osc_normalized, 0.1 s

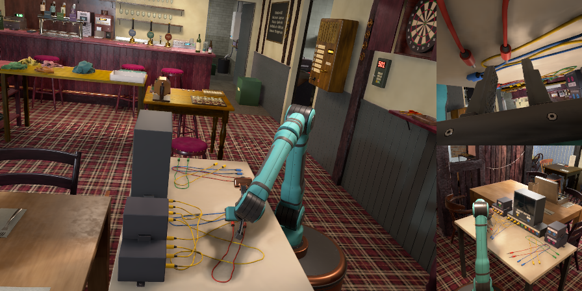R 527 342 39, -10 -76 -65, 99 -14 0, 31. Camera 1056 1527 767, -32 -89 -32, -95 30 12

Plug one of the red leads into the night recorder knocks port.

[0.001, -0.001, -0.021, -0.012, -0.002, 0.000, 0.43]
